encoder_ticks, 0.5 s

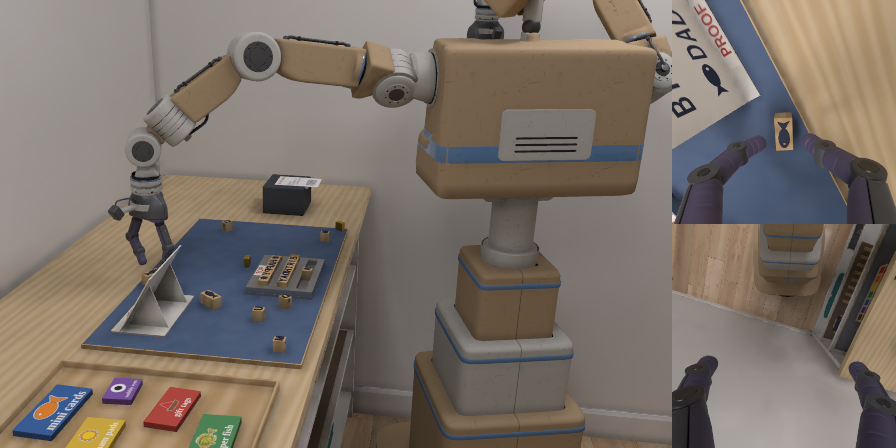R joints 149 -13 -120 77 -59 65 92, 347 -13 351, 0 0 -100, 0 100 0, 126, tips 0 -74 146, 0 74 147. L joints 33 108 -129 58 9 46 -45, -73 778 55, 0 0 -100, 65 76 1, 35, tips 0 26 146, 0 -25 147. Torso joints 493. Base. Camera -1419 588 629, 93 -12 -35, -12 -99 2
3747,1905,688,2921,1373,2782,3097,126,0,-74,146,0,74,147,2424,3277,575,2712,2155,2574,1536,35,0,26,146,0,-25,147,493,0,0,2048

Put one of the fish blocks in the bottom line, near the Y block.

3747,1905,688,2921,1374,2783,3097,126,0,-74,146,0,74,147,2518,3243,484,2673,2157,2569,1541,20,0,17,146,0,-17,147,493,0,0,2048
